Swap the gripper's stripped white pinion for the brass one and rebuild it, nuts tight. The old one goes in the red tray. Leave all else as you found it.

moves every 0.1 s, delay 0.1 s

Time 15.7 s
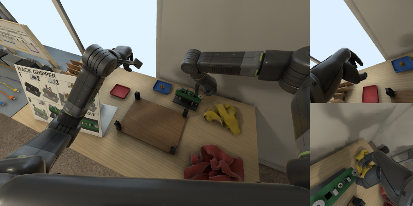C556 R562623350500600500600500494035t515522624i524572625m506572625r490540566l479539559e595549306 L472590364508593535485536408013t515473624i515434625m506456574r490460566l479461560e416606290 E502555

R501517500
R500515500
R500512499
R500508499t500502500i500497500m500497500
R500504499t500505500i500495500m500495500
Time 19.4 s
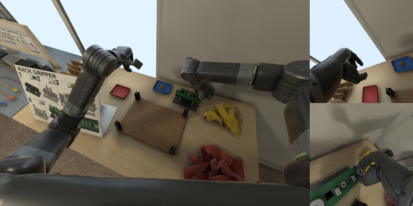C556 R562631350500600500599500511020t515528624i524561626m506564626r490540566l478539560e598556303 L472591364508593535486536408013t515473624i515434625m506456574r490460566l479461560e416606290 E502555

R500498498500445500500t501513497i499495498m500495497r500500497e531484480
R499498498500444500500t500512497l501500497
R500498499500443500500t499511497i499494498r500500497l501500497
R500499499501443500500m500494498r500500497e534488468
R501498499501444500500t499509498i499495499m500495499l500500498
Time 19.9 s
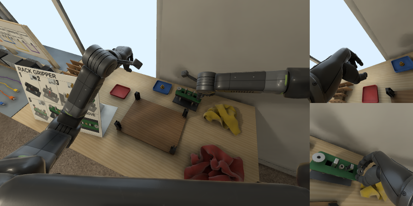C556 R562631350500600499549501587018t516530624i524561625m506563625r490540563l479539556e615549291 L472591364508593535485536408013t515473624i515434625m506456574r490460566l479461560e416606290 E502555

R501498499500445500500t500504499i500498499m500498499r500500501l500500501
R501499498500447500500t501500500i500501500m500501500e518486477 Le500500501
R500499499501475501500t500499500i500501500m500501500e510498487
R500498500501516501500t500498500i500502500m500502500r500500501
R500499499500545500500t499498500i500502500m500502500
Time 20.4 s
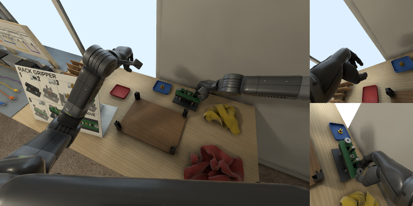C556 R562630350500600500482500598021t517528624i524563625m507564625r490540563l479539557e622547283 L472590364508593535485536408013t515473624i515434625m506456574r490460566l479461560e416606291 E502555

R499498500501554500500
R499499500501556500500e470513532
R499499500500557500500
R499498500500556499500t499500500i500502500m500501500r500500501l500500501e462509533
R499499499499556499500t498501500i499500500m500499500r500500503l500500503e462507530
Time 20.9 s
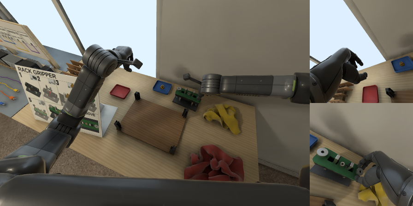C556 R562631350499600500569501573024t517527624i524565625m507566625r490540563l479539557e608555297 L472591364508593535485536408013t515473624i515434625m506456574r490460566l479461560e416606290 E502555

R499498500500557499500t499505500i499495500m500495500
R499499500499557499500t499505500i500495500e465513521
R500499499499542499500t500501500i500495500m500495500
R499499499499521500500t500503499i500499500m499498499
R499499498500506500500t501507498i499498499m499495497r500501498l500500498
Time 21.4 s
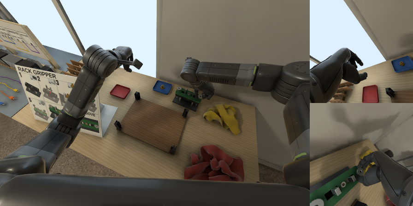C556 R563631350500600500600500496020t515528625i524562626m507564626r490540566l479539560e595559305 L472591364508593535486536408013t515473624i515434625m506456574r490460566l479461560e416606290 E502555

Rt502512497i499497499m499493497r500500497
Ri499496498m500493497l501500497
R500499499500495500500t500511497i499495498m500493497r500500497
R500499498500476500500r500500497l501501497
R500499498500456500500r500500497e523486488
